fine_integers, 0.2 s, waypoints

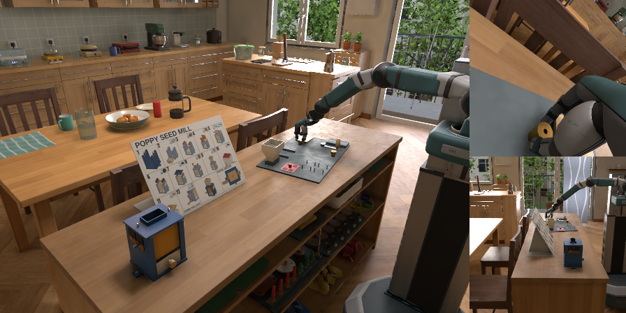R -146 -723 836, -1 1 -100, -28 -96 0, 9, tips 15 31 124, 16 66 126, 7 44 72. Base. Camera 1281 92 1474, -68 -61 -42, -67 74 1
-14632,-72291,83624,-31071,4391,187,896,1543,3094,12448,1569,6589,12566,651,4391,7192,0,0,0

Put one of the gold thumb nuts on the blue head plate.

-14638,-72310,85680,-31060,4552,154,0,1636,4254,12173,1645,5466,12267,651,4392,6900,-40,0,3
